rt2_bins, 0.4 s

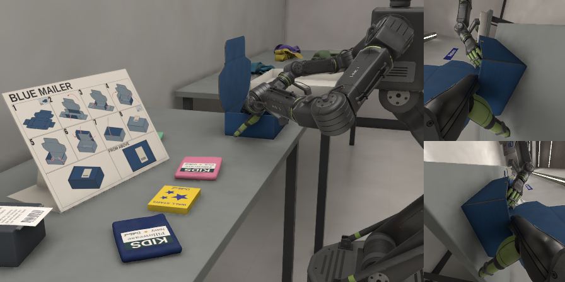R 490 -122 33, 61 17 -78, -9 99 14, 96, tips 15 -12 123, 21 105 124, 4 106 125, -12 107 122, -28 104 102. L 489 139 33, 62 -16 -77, 9 99 -14, 96, tips 15 13 123, 21 -106 124, 4 -106 125, -13 -107 122, -28 -102 104. Base. Camera 55 1624 466, 33 -90 -30, -94 -34 -1

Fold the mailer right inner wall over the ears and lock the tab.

0 127 128 136 128 128 128 0 128 128 128 128 128 128 128 128 128 128 128 128 128 128 128 127 128 135 128 128 128 0 128 128 128 128 128 128 128 128 128 128 128 128 128 128 128 128 128 128
